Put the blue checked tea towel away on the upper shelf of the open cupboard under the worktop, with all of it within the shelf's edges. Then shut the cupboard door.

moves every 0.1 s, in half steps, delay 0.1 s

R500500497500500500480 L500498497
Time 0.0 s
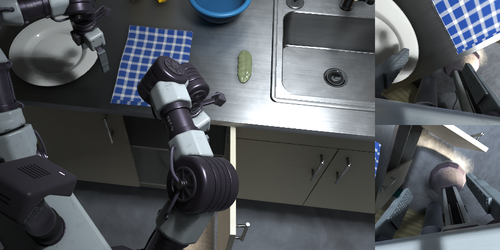C560 R500748379500600500561500421104e506677318 L429767460500600500561500421104e381683421

R518518499502498507500e515508497 L521502506501508496500
R545546505503494518462e540520489 L554508523504520488500
R569568507506492525500e563538489 L581512534508528483500
R576576504506492528460e572556494 L591516537508530481500
R574578500507494526464e573566492 L588520537508532481500
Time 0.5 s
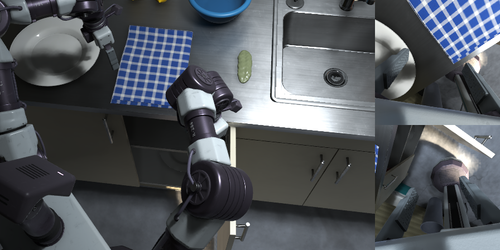C560 R511759381485599502564511424070e516684316 L442769466510599503548498412104e387686424

R568576498508496525460 L584522536508532481500
R565574496510496523461 L582528535508532481500
R567576493510498523460 L583536534508532481500
R567578490512498523460e557584497 L583548534509532482500
R567580487514498521466 L582560532509532482500
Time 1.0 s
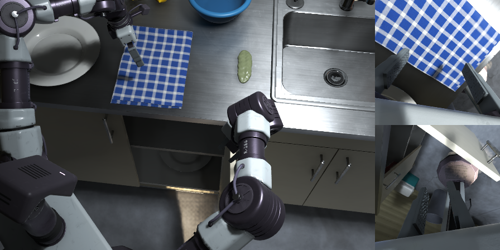C560 R529779381464593508562531428025e532702314 L463778476525597503521498402104e398693431

R550562486510500516500 L561550523507524488500
R523530490 L528524510503512493500
hold
hold
hold
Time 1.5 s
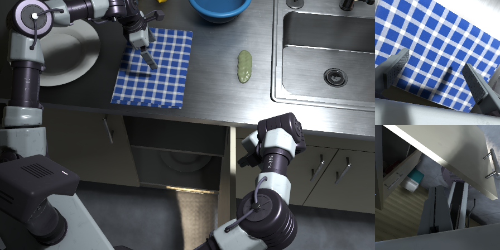C560 R535787379458590512560538430000e537709312 L471784479532595503510500400104e402699434

hold
hold
R501500496 L504498495
R499498494
L499496494
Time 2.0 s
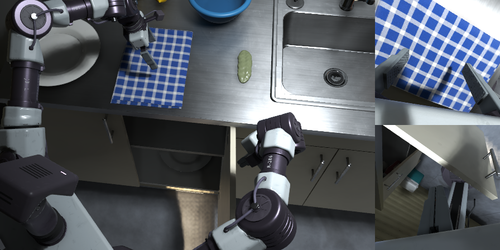C560 R536787379458590512560538429000e537709312 L472785479532595503510500400104e402699434

hold
hold
R500500497 L500504497
L500524497501502498500
L500546497501504496500
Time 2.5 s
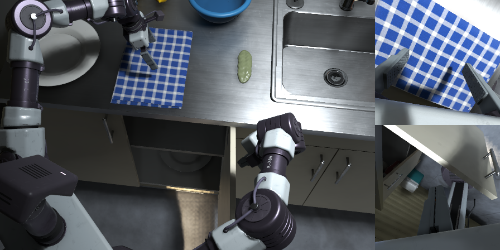C560 R536787379458590512560538429000e537709312 L472786479532595503509500400104e402700434

L498556496501504493500
L498552496
L500538497501502496500
L501526496
L501514496
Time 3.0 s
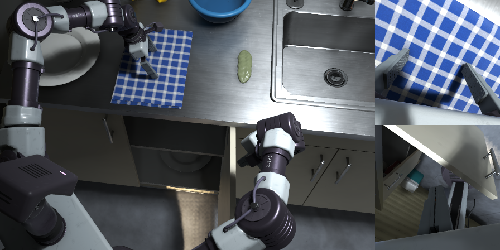C560 R535787379458590512560538429000e537709312 L472798479536593503507500400103e400706438

L498510496
hold
hold
L500510497499500502490
L500512497499500502490
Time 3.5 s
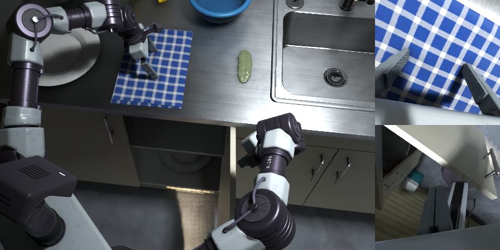C560 R535787379458590512560538429000e537710313 L472798479536593502507500400101e400707438

L501512498502500501490
L500512497502500501490
L500514497499500502490
L501514498499500502490
L500514500500500500490
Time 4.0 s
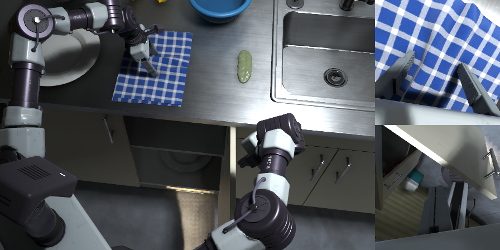C560 R535787379458590513560538429000e537710313 L473799479536593502506500400078e401707438

L500514497500498500490
L497514497499498502490
L498516499500500503490
L498516499500500503490
L498516496499500502490
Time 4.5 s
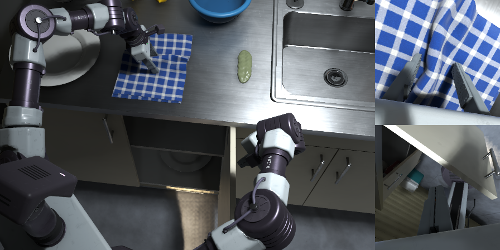C560 R535787379458590513560538429000e537710313 L473800479536593503507500400052e401708438

L497516497499500502490
L497516500499500502490
L498516499500498503490
L497516497500498503490
L497514497500500500490
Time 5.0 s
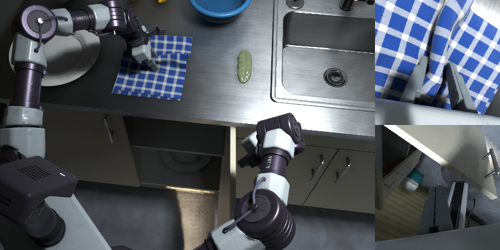C560 R535787379458590513560538429000e537710313 L474801479536593503507500400028e402708438

L496510499500500500490
L494508498499500502490
L496504499500500503490
L497502497500500503492
L497502497500500500494
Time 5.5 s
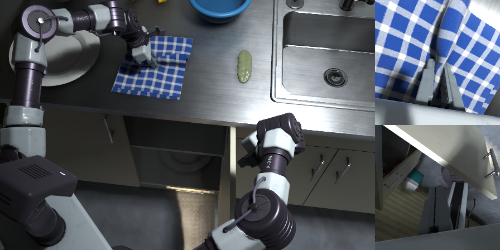C560 R536787379458590512560538429000e537710313 L474801479536593502507500400008e402708438

hold
hold
hold
hold
L496476489498500496500
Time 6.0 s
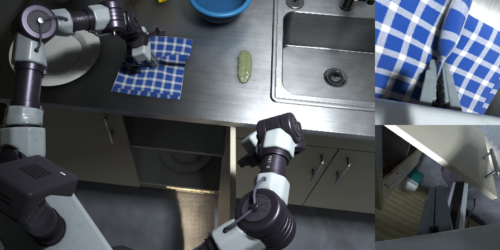C560 R536787379458590512560538429000e537709312 L474802479536593502506500400006e402709439

L493450479496500489500
L493428471493500484500
L493418464491500480500
L495410455490502477500
L493406445487502474500
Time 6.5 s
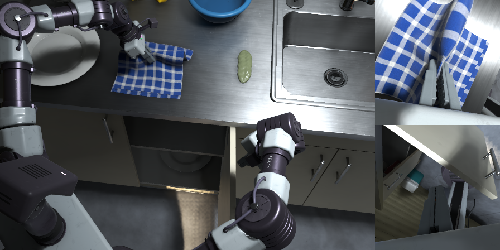C560 R535787379458590512560538429000e537709312 L472785472549587497506493400006e386705436

L492408437484504475500
L491410431483504473500
L491416421483506473500
L491426421483506473500
L494452444489506481500
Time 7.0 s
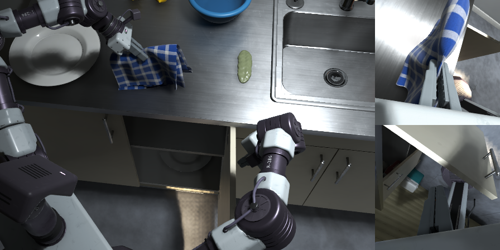C560 R535787379458590512560538429000e537709312 L470764455567572484499479402006e366710432

hold
L501496493
L501498498497500500500
hold
hold
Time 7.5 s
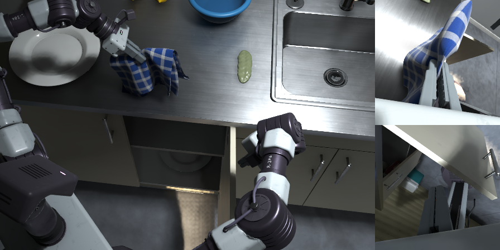C560 R536787379458590512560538429000e537710312 L470762452570569481497477403006e364712432

hold
hold
hold
hold
hold
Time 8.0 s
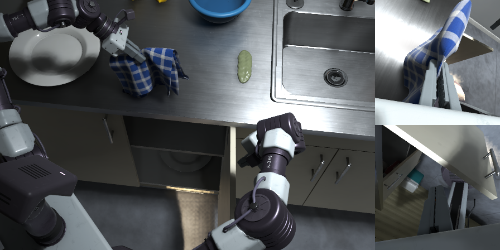C560 R536787379458590512560538429000e537709312 L470762452570569481497477403006e364712432

hold
hold
hold
hold
hold
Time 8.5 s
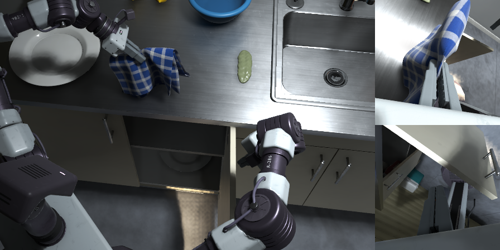C560 R535787379458590512560538429000e537709312 L470762452570569481497477403006e364712432

hold
hold
hold
hold
hold
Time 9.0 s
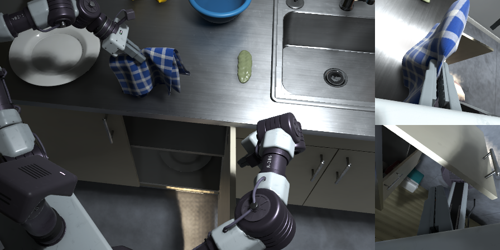C560 R536787379458590512560538429000e537709312 L470762452570569481497477403006e364712432

hold
hold
hold
hold
hold
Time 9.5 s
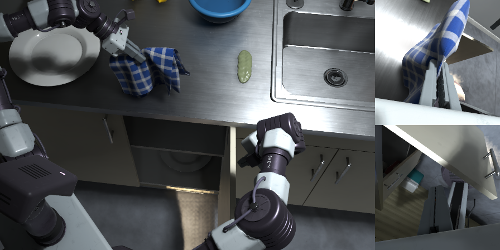C560 R536787379458590512560538429000e537710312 L470762452570569481497477403006e364712432

hold
R518524491505500507500 L492502453490504490500
R537548486510498513500 L486506412479508481500
R546564478512498517500 L485512388473510476500
R545560479513498516500 L491514390473510476500
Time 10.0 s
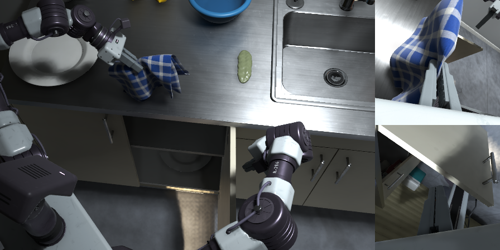C560 R541795377451586516557546432000e540717312 L468763439575559471491467406006e355726431

R543564475513500516500 L494522390473510473500
R541564474514498514500 L498530391473508473500
R537566470516496515500 L502536392473508473500
R531566468516496515500 L507542395473508476500e478594472
R523570465517494517500 L510546401475504477500
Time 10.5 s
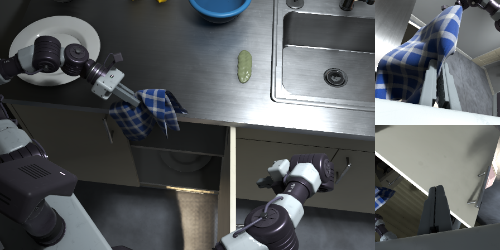C560 R551811371439575525551561440000e544734311 L469772413583533456475450417006e347756427

R516564467517494517500 L513552408476500478500
R506540477511496512500 L518558417479496478500
R500516490506498505500 L524568429479490481500
R497500497 L529576451484480485500
L533582472488472490500
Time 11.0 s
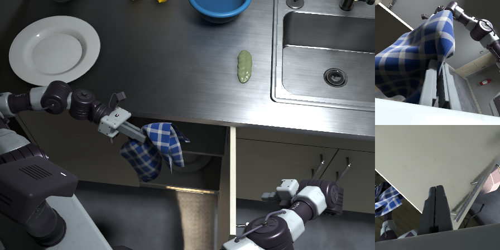C560 R554821367432567529548570448000e545745311 L474787394590510457471441425006e346781416

L534582496492466494500
L535580518497464497500
L534576535498462499500
L532574546499460502500
L531572558500460503500
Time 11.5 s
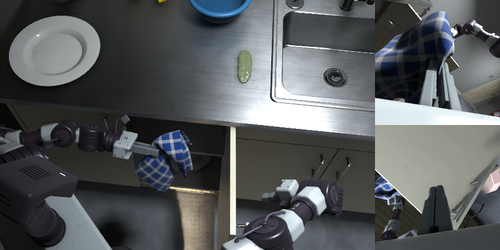C560 R554821367432568529548570447000e545745311 L483807399599506487493438422006e350804397

L531568566502462504500
L531564573503462503500
L530562581505462504500
L528560587505462507500
L527558594505462507500
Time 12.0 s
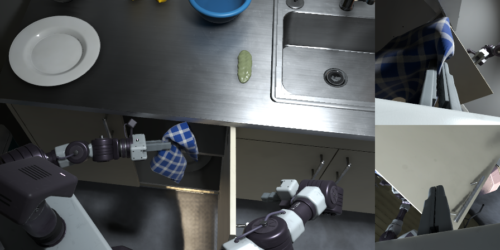C560 R554821367432568529548570447000e545745311 L491824419598509519521441422006e361817384

L525556597505462507500
L524554601504462508500
L523552603502462510500
L520550606502462510500
L517550606501462511500
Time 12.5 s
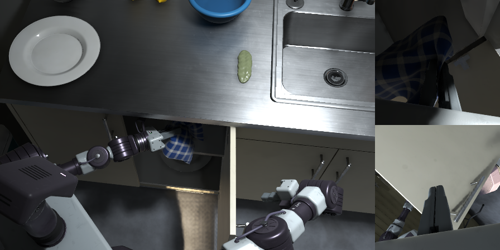C560 R554821367432568529548570447000e545745311 L497838444586514549548445431006e379825379

L516548605501464511500
L512548607502464514500
L506548605499466517500
L499550604496466517500
L493554602495466519500
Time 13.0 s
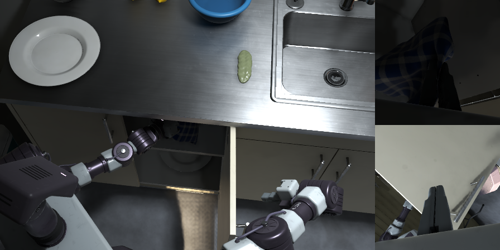C560 R554821367432568529548570447000e545745311 L500852470566524571572452449006e401827382

L483562594494468521500
L476568588490470522500
L466574578487472523500
L462574570484474523500
L458570556483476525500
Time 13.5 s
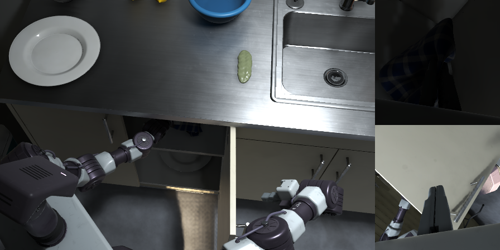C560 R554821367432568529548570447000e545745310 L495870490541541581589464473006e421821391

L456564549481478523500
L458556536482482519500
L463544527485486516500
L474524513488492511500
L488506503495496506490
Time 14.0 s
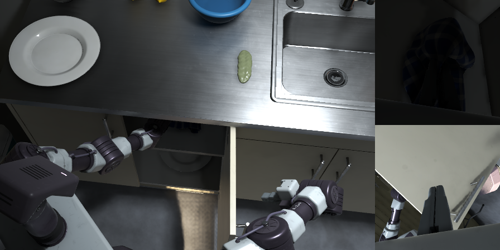C560 R554821367432568529548570447000e545745310 L486884499523557579597476489006e434811401

hold
hold
hold
hold
hold
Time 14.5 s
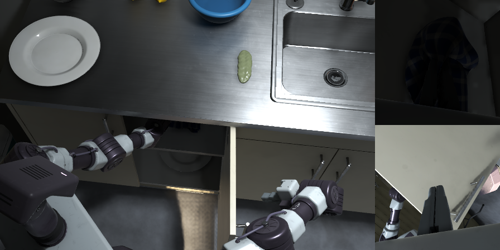C560 R554821367432568529548570447000e545745310 L486884499522557579597477490005e434810401

hold
hold
R494496498
R491494498
hold
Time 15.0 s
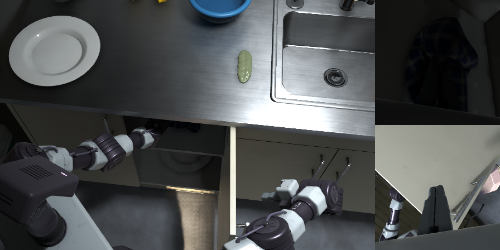C560 R553820367432568529548570447000e545744310 L486884499522557579597477490005e434810401

hold
hold
hold
hold
R495498496 L495494496500500500540
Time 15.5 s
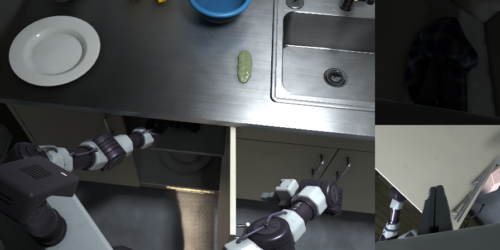C560 R553820367432568529548570447000e545744310 L486884499522557579597477490005e434810401

L495492493500500500540
L495490491500500500540
L497488485
L507480472504502501500
L515472458510502503500
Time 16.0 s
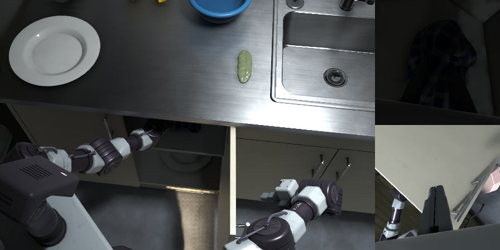C560 R553820367432568529548570447000e545744310 L486882496522557579597477489042e430815397

L517466444511504506500
L510464436511504506500
L498468426509504508500e466530452
L490472417507504511500
L477478407503504512500
